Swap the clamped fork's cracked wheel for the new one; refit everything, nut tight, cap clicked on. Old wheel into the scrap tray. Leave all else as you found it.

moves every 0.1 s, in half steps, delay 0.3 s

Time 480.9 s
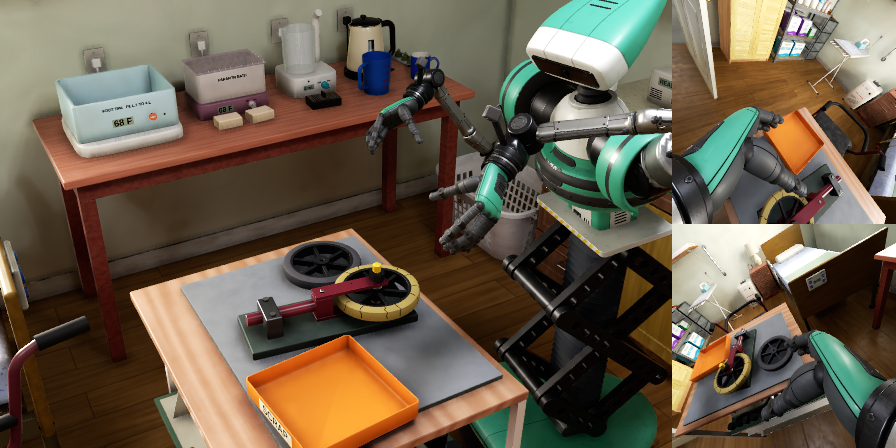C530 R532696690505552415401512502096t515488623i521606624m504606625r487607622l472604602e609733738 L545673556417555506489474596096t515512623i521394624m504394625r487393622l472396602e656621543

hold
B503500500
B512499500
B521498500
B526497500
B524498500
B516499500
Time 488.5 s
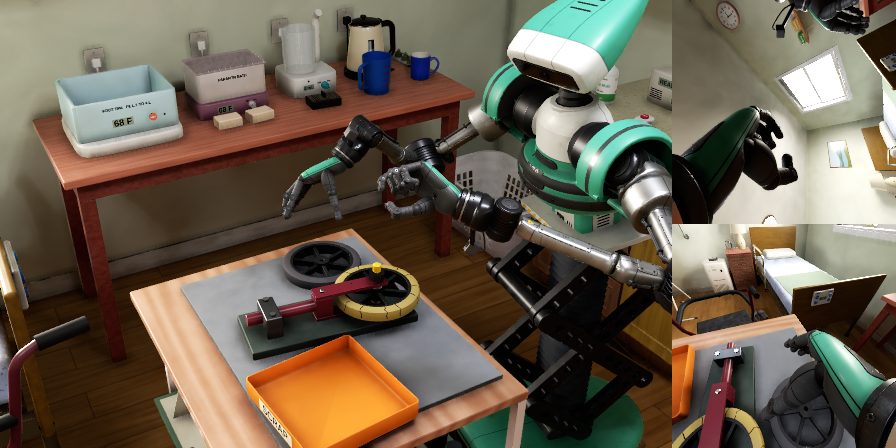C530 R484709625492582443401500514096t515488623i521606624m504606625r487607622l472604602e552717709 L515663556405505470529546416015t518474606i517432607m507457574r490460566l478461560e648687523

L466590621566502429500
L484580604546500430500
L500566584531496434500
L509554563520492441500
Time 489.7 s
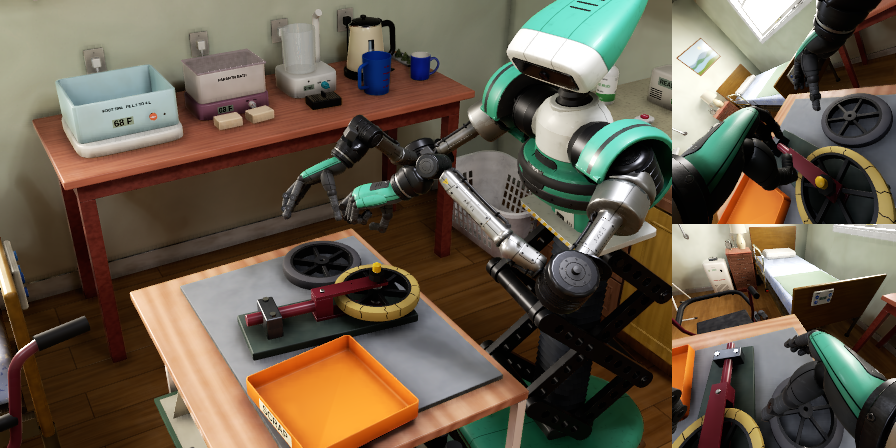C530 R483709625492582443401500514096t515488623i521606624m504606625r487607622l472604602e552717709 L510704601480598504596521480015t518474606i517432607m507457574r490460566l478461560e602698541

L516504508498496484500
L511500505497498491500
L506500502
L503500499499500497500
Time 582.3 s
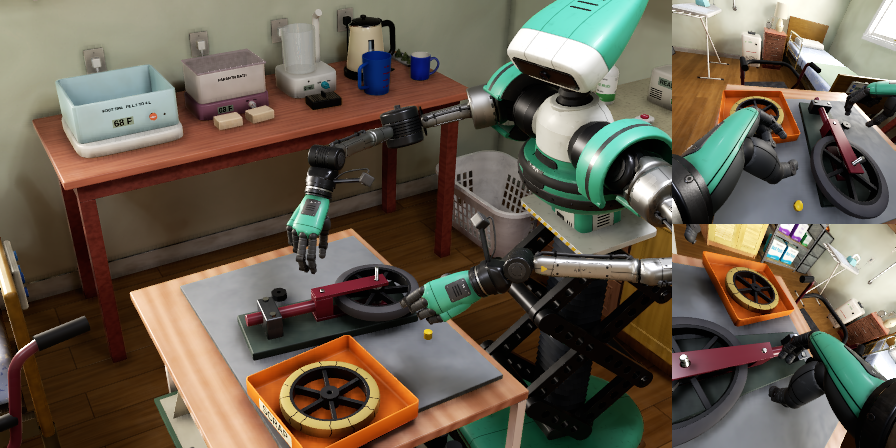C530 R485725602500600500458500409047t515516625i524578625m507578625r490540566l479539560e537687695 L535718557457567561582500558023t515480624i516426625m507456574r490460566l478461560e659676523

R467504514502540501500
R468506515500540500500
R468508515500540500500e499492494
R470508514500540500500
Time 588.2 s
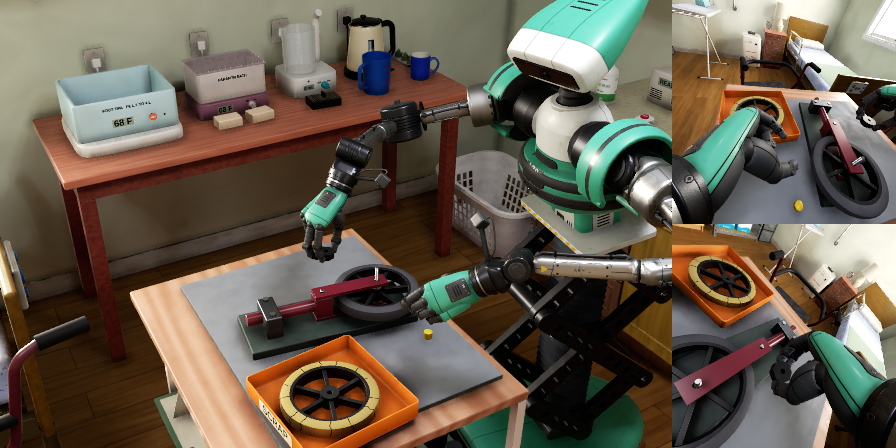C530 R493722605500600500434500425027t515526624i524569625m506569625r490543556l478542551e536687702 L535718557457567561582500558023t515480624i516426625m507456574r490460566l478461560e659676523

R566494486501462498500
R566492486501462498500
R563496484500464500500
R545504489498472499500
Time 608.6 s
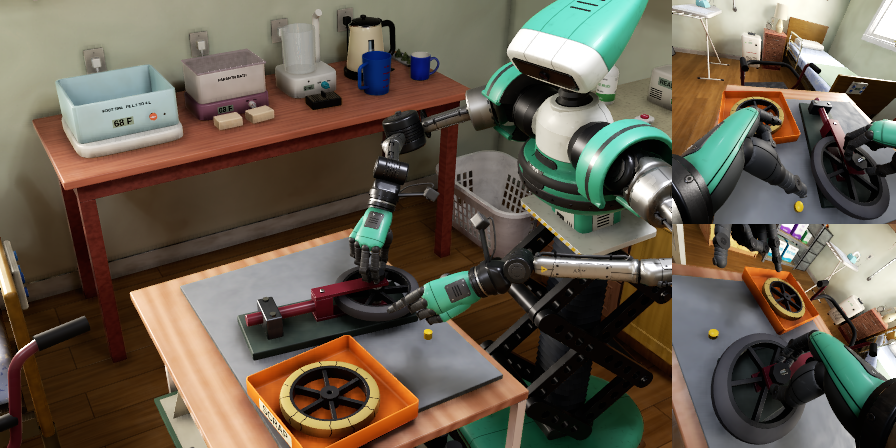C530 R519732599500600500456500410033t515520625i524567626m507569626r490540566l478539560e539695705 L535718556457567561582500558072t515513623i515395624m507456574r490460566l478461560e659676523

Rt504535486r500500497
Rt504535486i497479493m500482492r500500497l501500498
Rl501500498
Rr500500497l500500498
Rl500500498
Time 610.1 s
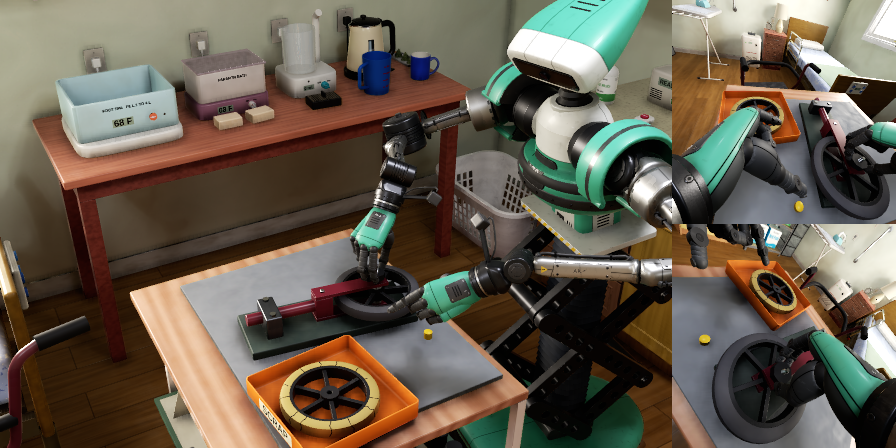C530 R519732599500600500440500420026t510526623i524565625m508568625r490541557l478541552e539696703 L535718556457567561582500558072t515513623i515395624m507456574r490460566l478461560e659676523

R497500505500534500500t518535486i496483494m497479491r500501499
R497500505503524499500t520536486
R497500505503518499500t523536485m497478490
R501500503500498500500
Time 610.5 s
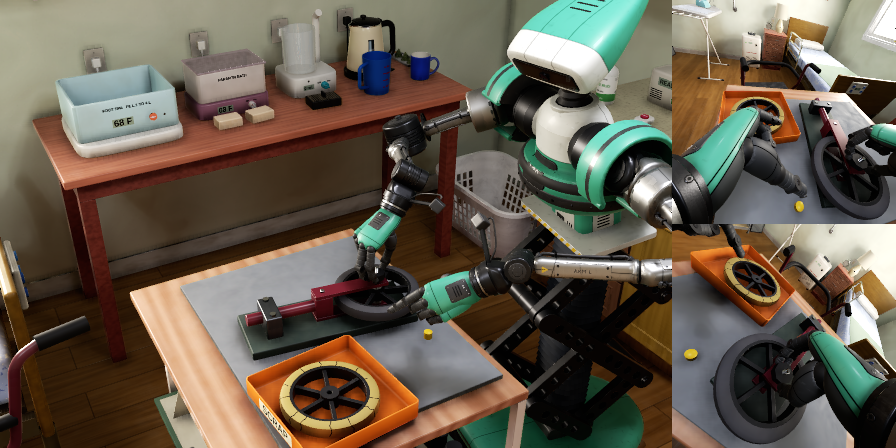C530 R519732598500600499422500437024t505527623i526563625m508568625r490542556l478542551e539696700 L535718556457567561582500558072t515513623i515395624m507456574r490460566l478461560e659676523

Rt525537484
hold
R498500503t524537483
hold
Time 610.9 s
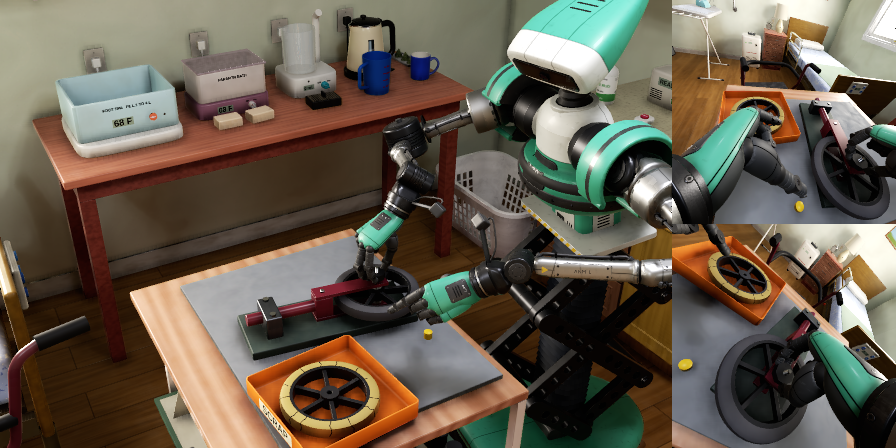C530 R519732598500600499417499444024t504526623i525562625m508568625r490543556l478542551e539697698 L535718556457567561582500558072t515513623i515395624m507456574r490460566l478461560e659676523

R498500503500504500500t518531489i497487495m498482493
Rt508512498i499495499m499493498
Rt500499500i500501500m500501500
Ri500501500
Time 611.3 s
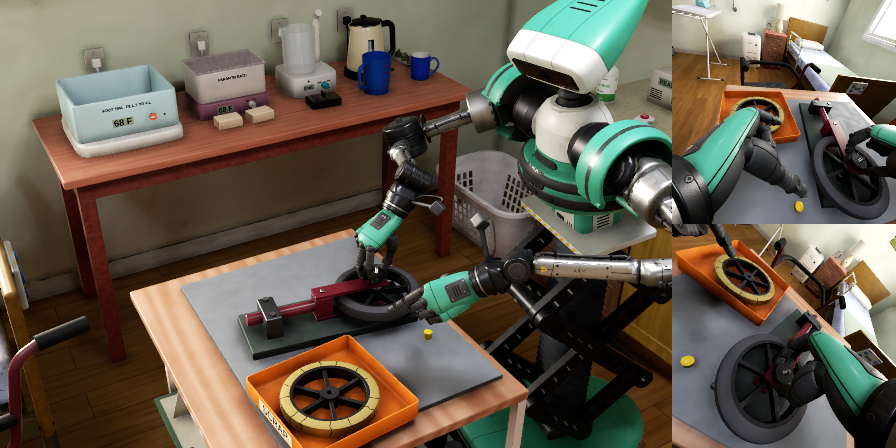C530 R519732598500600499419499441025t506526623i525563625m508568625r490543556l478542551e539697699 L535718556457567561582500558072t515513623i515395624m507456574r490460566l478461560e659677523

Rt502498500i499502500m500501500
Rt503498500i499502500m500502500
Rt503495500i499506500m500504500r500500501l500500501
Rt506491501i500514500m499511500r500498504l501498503
Rt506491501i500517499r500499504l501498506
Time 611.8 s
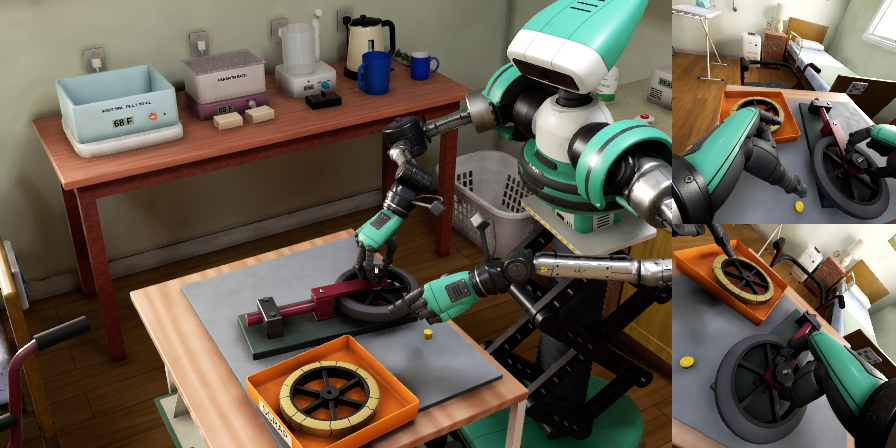C530 R519732598500600499418499442029t504524623i525565625m508571626r490543556l478542551e539697698 L535718556457567561582500558072t515513623i515395624m507456574r490460566l478461560e659677523

Rt506494501i499510500m499505500r500498507l500499503
Rt504498500i499502500m499500499l501498503
Rt503500501m499498500r500500503l501498503
Rr500500502
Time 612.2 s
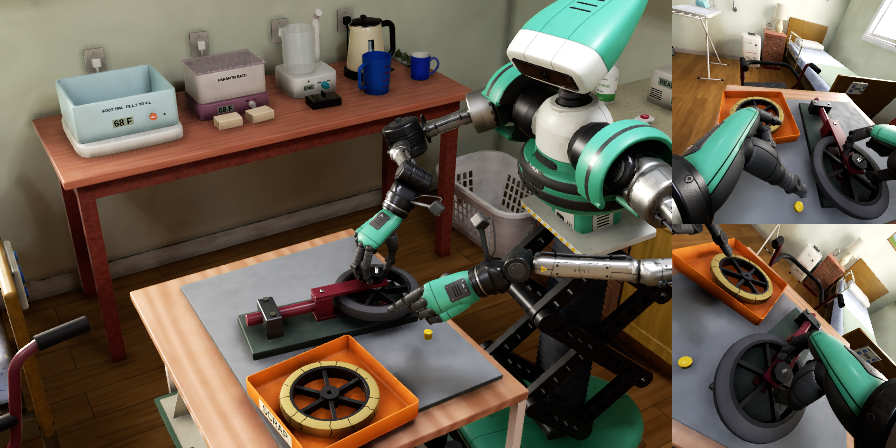C530 R519732599500600499418499443047t510516624i525577625m507580626r490541559l478541554e539697699 L535718557457567561582500558072t515513623i515395624m507456574r490460566l478461560e659677523

Rr500500502l500500502
hold
Rl500500501
Rr500500501l500500501
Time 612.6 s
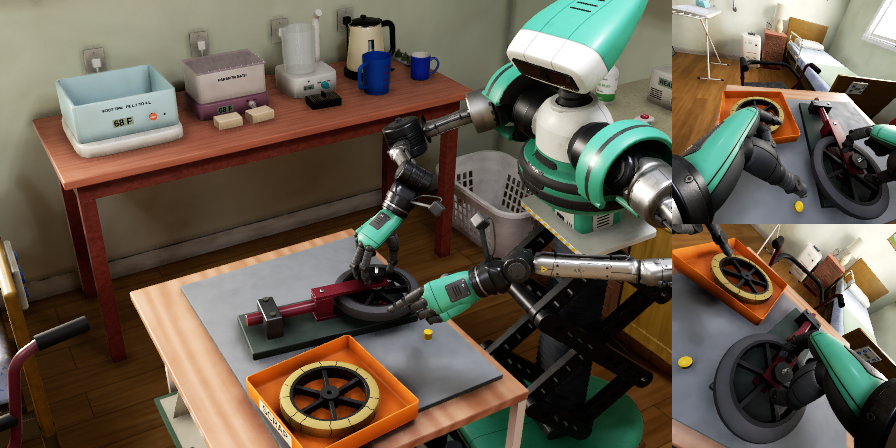C530 R519732599500600499418499443050t514514625i524579625m506580626r490541564l479538558e539697698 L535718557457567561582500558072t515513623i515395624m507456574r490460566l478461560e659676523

R502496501 L502500501498500499500t500498501i500502501
R502480501 L503502509489506495500t500492502i500507502
R500460500 L507506519477514492500t500488501i500511501
R494442501 L510508528471518490500t500487501i500512501
R488436504498502499500 L512510529469520489500t500490500i500511495
R473446511491512496500 L510510528467520488500i500511488
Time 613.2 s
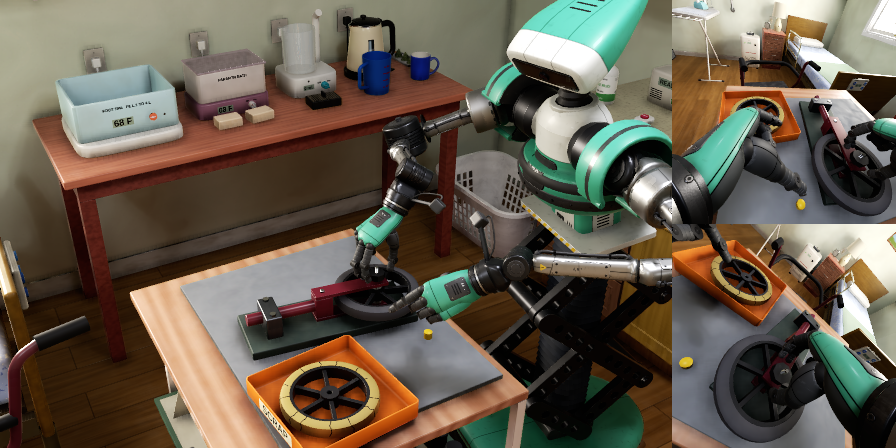C530 R519729599500600499418499443050t515514625i524579625m506579626r490540566l478539559e539696698 L536719558460571558583501555066t515509624i516399625m507456574r490460566l478461560e658677523

R461464520482522495500 L510510528467520488500i500512483
R449480526476528494500e501502534 L510510528467518488500t500500497i501510486
R445486526476528494500 L509510530468518486500t500496494i501510493
R442490526476528494500 L510512528468520486500t500490486i501510498
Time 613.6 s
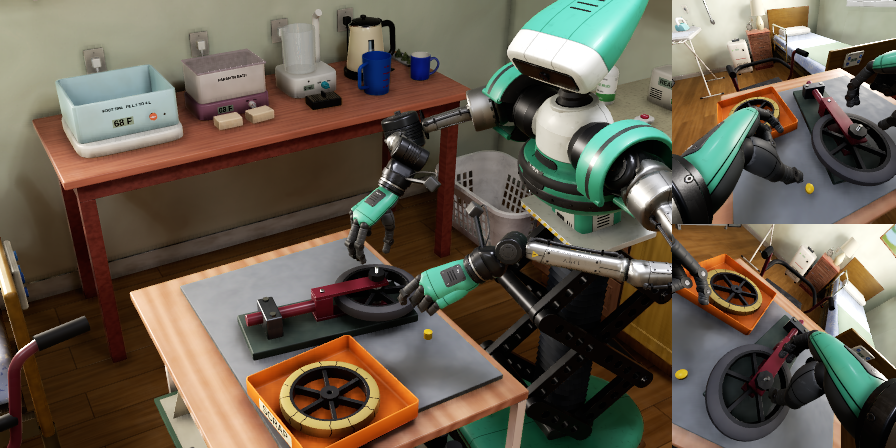C530 R516718600501600495415498447050t515514625i524579625m506579626r490540566l478539559e538692698 L538721563473585545590506542044t516496626i516416618m507456574r490460566l478461560e655682523

R442492526476528494500 L510516525467520488500t500489484i500505500
R442490526476530494500 L508516524469520489500t500490487i500504500
R442490526476530494500 L508516524469518489500t501491493i500502500
R442490526474530495500 L507518522467518488500t501491498
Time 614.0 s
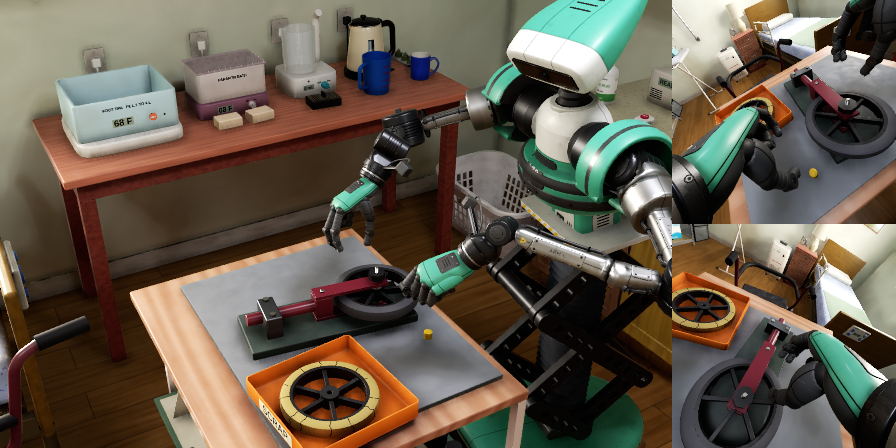C530 R504715604503597477406495466050t515514625i524579625m506579626r490540566l478539559e538693705 L541724568487595527596505528030t516488616i517429607m507456574r490460566l478461560e648689523

R443492525474528495500 L506522520470518487500t500500499i500503499
R445490526474528492500 L507532519479512491500t500503500i500501500
R445490526476528494500 L508546517t500499500i500500501
R452492521479526496500 L507566514i500499501
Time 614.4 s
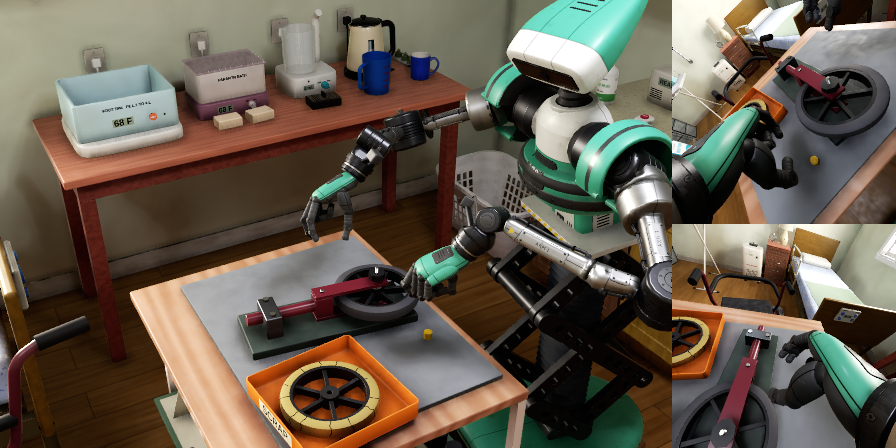C530 R492713609500591460401495487050t515514625i524579625m506579626r490540566l478539559e540696710 L543728572497600506599502514018t517477606i517432607m507456574r490460566l478461560e640695525

R463494516483520496500 L506578509i500499500
R477496509489512498500 L502570504i500501499
R489498505 L500550500t501498500i500500499
Re498494503 L500528500
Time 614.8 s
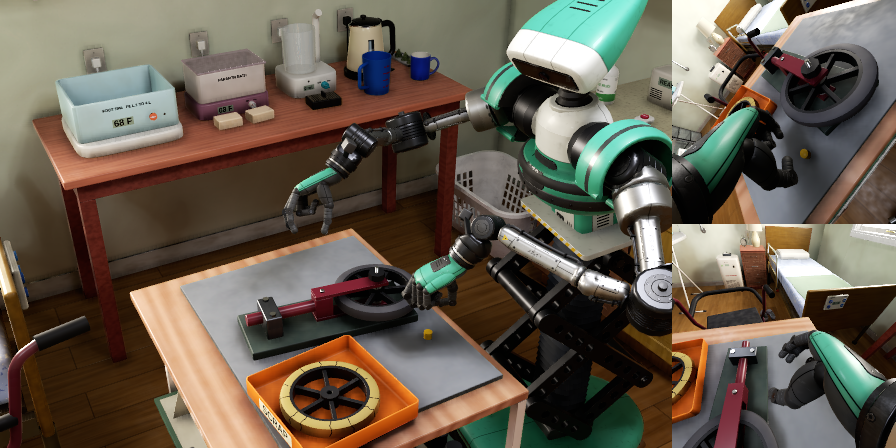C530 R481711613496584446400499507050t515514625i524579625m506579626r490540566l478539559e541699712 L544739575500600500599500511017t517477607i517432608m507456574r490460566l478461560e638699527

hold
Lt500499500i500500501
hold
hold
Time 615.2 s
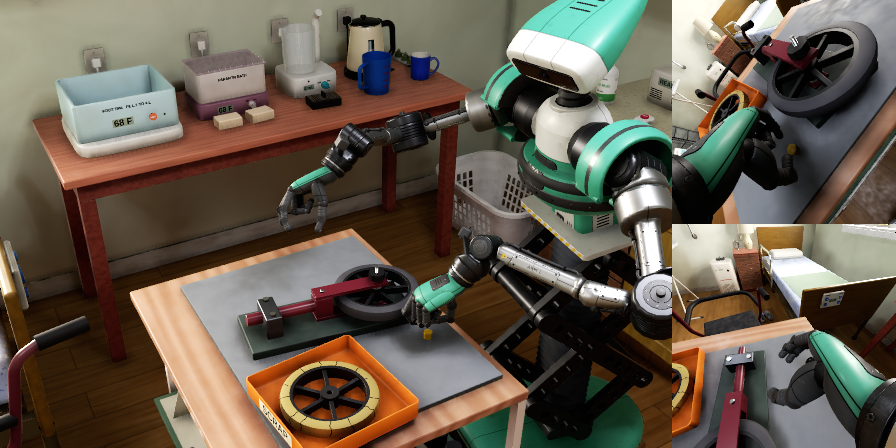C530 R479711614494582443400500510050t515514625i524579625m506579626r490540566l478539559e541699713 L544749575500600500599500511016t517475607i517432607m507456574r490460566l478461560e639703528

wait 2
L500510500
L500520500
L502528501
L502528501t500498500i500502500
L500526500t500498499i500503499
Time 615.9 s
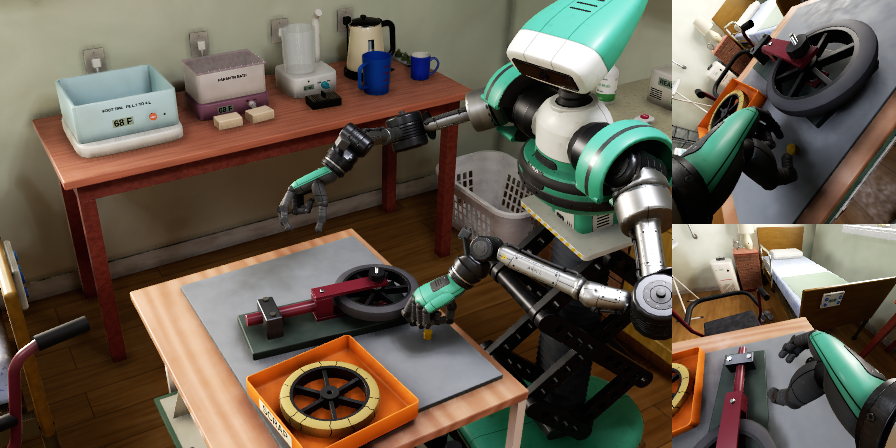C530 R479711614494582443400500510050t515514625i524579625m506579626r490540566l478539559e541698713 L544750575500600500599500511015t517474607i517432608m507456574r490460566l478461560e640703529

L500522500t500498500i500502500
L500512500t500498499i500502499
Lt500496499i501505498m500500497r500500498l501499498
Lt500499500i500499500m499500500r499500500l501500500
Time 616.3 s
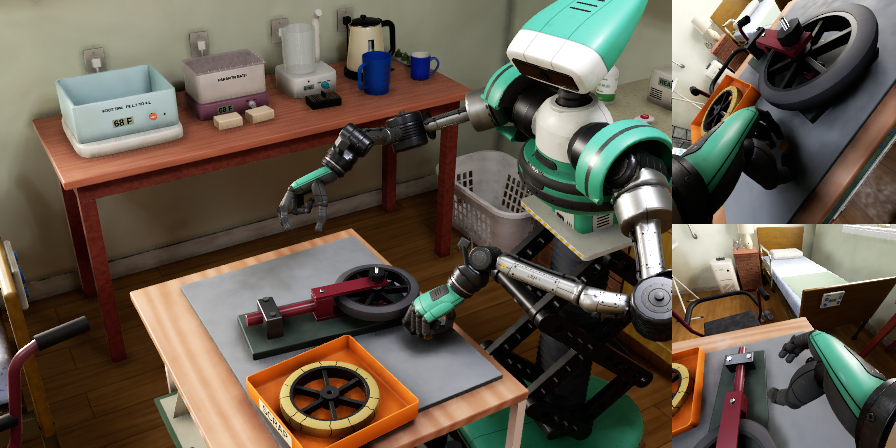C530 R479711614494582443400500510050t515514625i524579625m506579626r490540566l478539559e541698713 L544756575500600500599500511012t517473606i517434608m507456574r490460566l478461560e640705529

Lt500497501i500504501r500500501
Lt500497501i500503501m500500502r500500501l500500501
hold
Lt500499500i500501500
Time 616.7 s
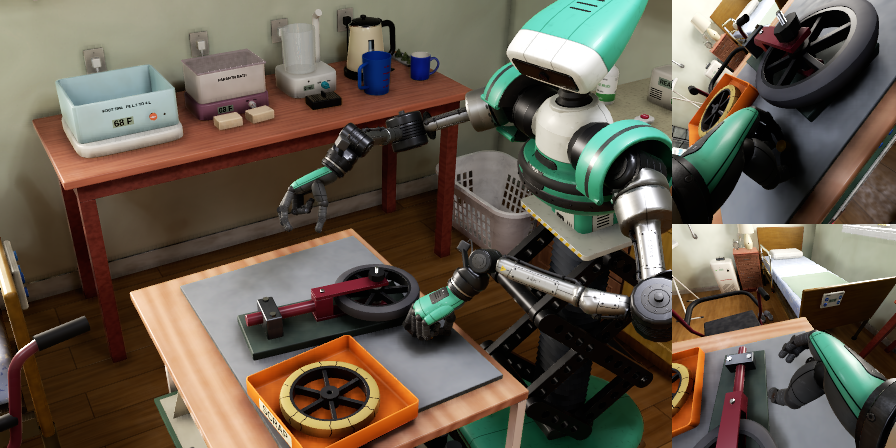C530 R479711614494582443400500510050t515514625i524579625m506579626r490540566l478539559e541698713 L544757575500600500599500511009t517470606i518436607m506456573r490460565l479461559e640705530

Lt501499498i501503498m500500499r500500499l500500499
Lt501496497i501506497m500500497r500500497l500500497
Lt501493496i502508496l501500497
Li501507497m500500497r500500497
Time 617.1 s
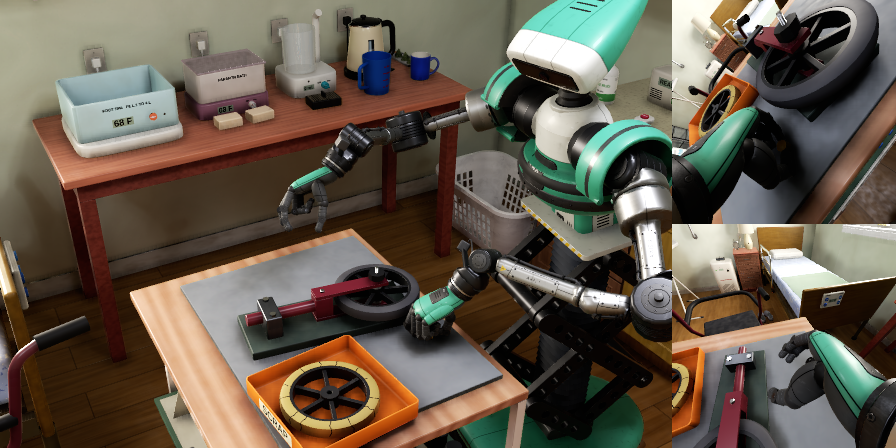C530 R479711614494582443400500510050t515514625i524579625m506579626r490540566l478539559e541698713 L544757575500600500599500511006t517468607i518438608m506457574r490460566l479461560e640705530

L500488500t500493497i501507497m500500497r500500497l501499497
L500470500m500500497e496484492
L500442500m500500497r500500497
L503418499m500500497r500500497l500500498
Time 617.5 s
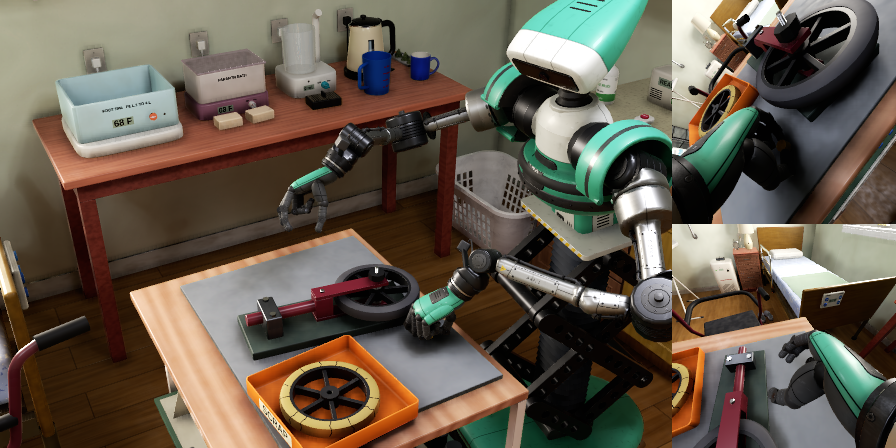C530 R479711614494582443400500510050t515514625i524579625m506579626r490540566l478539559e541698713 L544757575500600500599500511004t518468605i518440607m506456571r490460563l479461557e640705530

L498402503
L488396511500502500500m500500497r500499497l500500498
L470410528500506500500
L447436549500514500500
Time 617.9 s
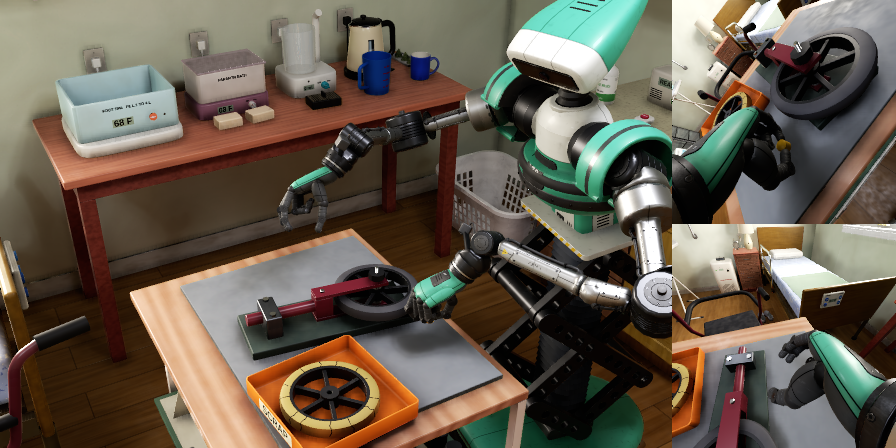C530 R479711614494582443400500510050t515514625i524579625m506579626r490540566l478539559e541698713 L544743575499600500599501511004t518467606i518439608m507456567r490460559l479460554e639701528

R500500500 L428462565501520498500m500499498r499499499l500499499
L420478572501522498500
L420484572500520500500e404508547
L427486567499518502500m500499499r500498499l500499499
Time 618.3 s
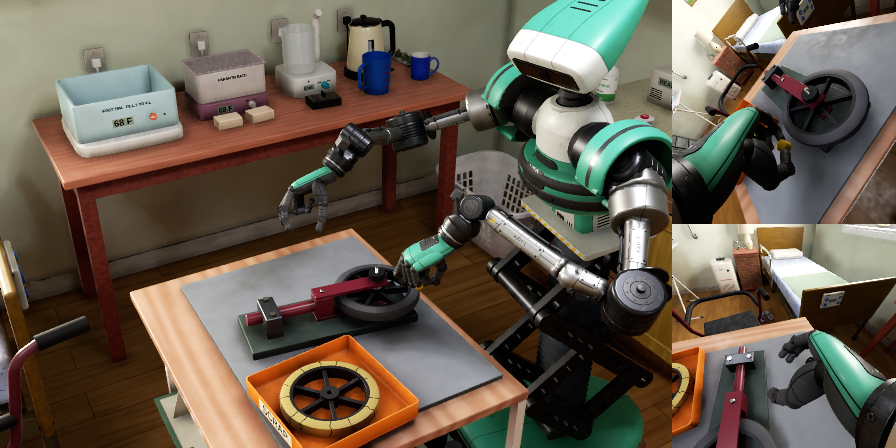C530 R479711614494582443400500510050t515514625i524579625m506579626r490540566l478539559e541698713 L537727582499600500600501504004t518467606i518439608m507456565r490459557l479460552e628701530

L444492552499514502500
L466506530501508503500
L484512513501504503500
hold
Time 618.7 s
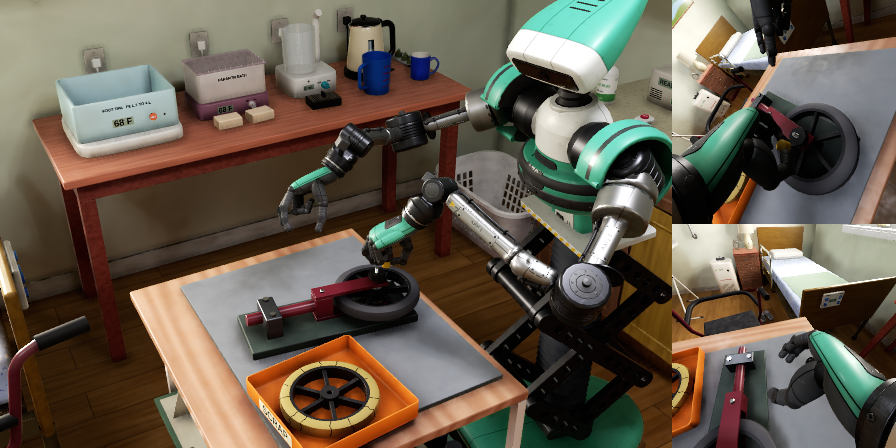C530 R479711614494582443400500510050t515514625i524579625m506579626r490540566l478539559e541698713 L521724596500600500600500490005t518467606i518439608m507455563r490458556l478458551e608704539

hold
hold
hold
hold
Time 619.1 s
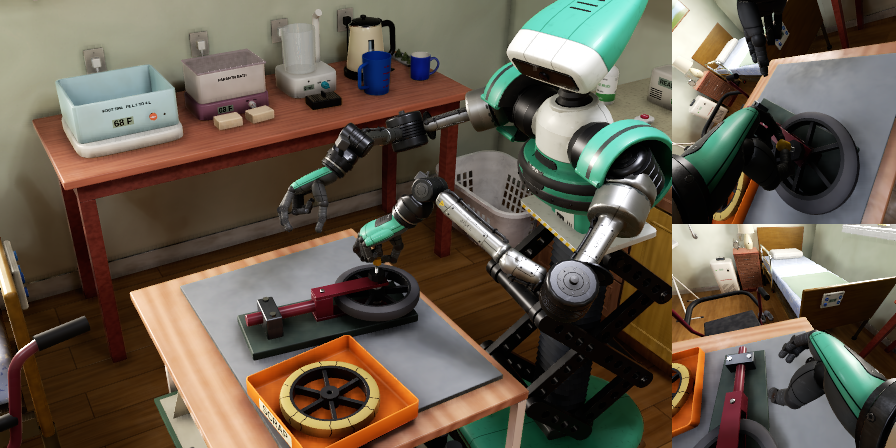C530 R479711614494582443400500510050t515514625i524579625m506579626r490540566l478539559e541698713 L518725599499600500599501487005t518467606i518439608m506455562r490457556l478458551e604704543

hold
hold
L501500498
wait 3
L499508502t501488494i502513493m500501501r500500501l500500501
L499514502t502481490i504519488
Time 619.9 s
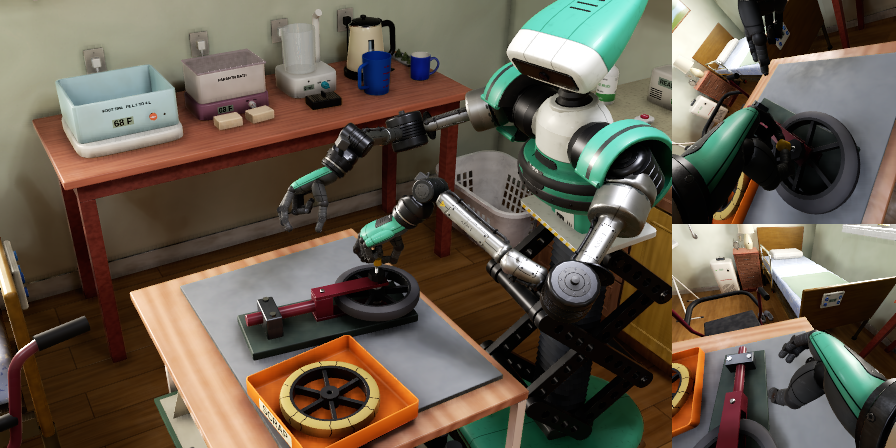C530 R479711614494582443400500510050t515514625i524579625m506579626r490540566l478539559e541698713 L518726599499600500599501487005t518467606i518439608m506455562r490457556l478458551e604704543

L499518502t503479488i505521486
L500518500t503478487
L500520500i505521486r500500499l501500499
L500520500m500499499
L500522500
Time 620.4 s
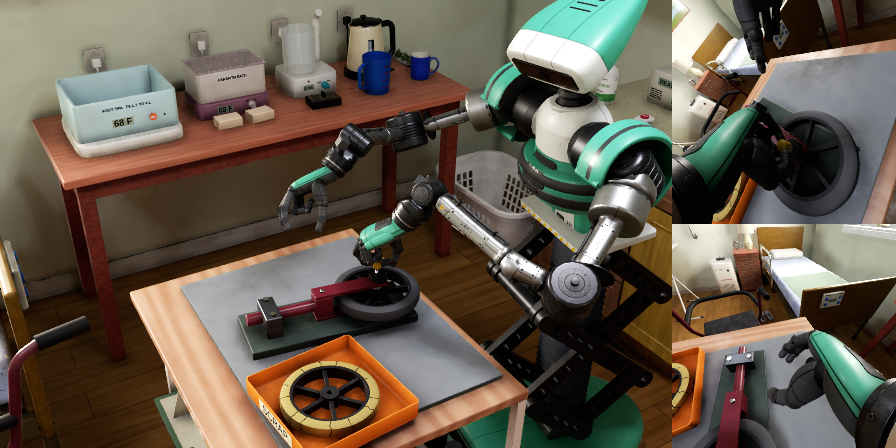C530 R479711614494582443400500510050t515514625i524579625m506579626r490540566l478539559e541698713 L517728599499600500599501487004t518467606i518440608m507456563r490457557l478458552e604705543

L500530500
L500538500
L500544500
L502540501
